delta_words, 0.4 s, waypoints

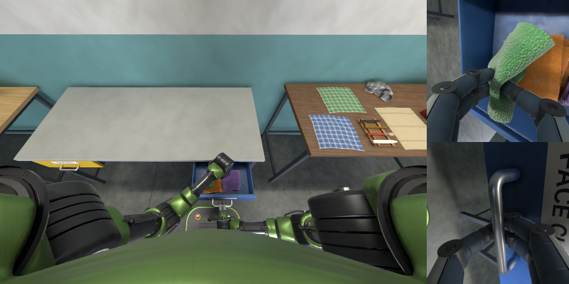R 53 978 107, 0 64 77, 0 -77 64, 0, tips 0 -1 143, 12 0 144, -12 0 144. L -16 862 253, -56 83 0, 83 56 0, 4, tips 0 8 143, 12 -12 147, -12 -13 147. Base. Head 0 60. Camera 1657, 0 87 50, 100 0 0

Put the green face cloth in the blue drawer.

R up 3 near 2 tipaway 0t500525482i500481488m500481488 L right 91 down 39 tipleft 1 close 4t500471481i500526486m500526487 B500500500
